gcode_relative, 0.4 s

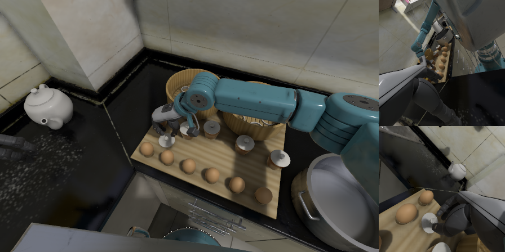R 445 114 70, 0 -1 -100, 18 98 -1, 20, tips 15 29 125, 21 64 125, 4 64 125. L 241 412 211, 1 0 -100, -36 93 0, 96, tips 15 12 123, 21 -106 124, 4 -106 125. Base. Head 6 54. Camera 147 8 535, 58 6 -81, 11 -99 0

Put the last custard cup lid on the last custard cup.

T1 G91 G1 X-0.5 Y5.4 Z-9.9 A0.0 B0.0 C0.0 S19.3
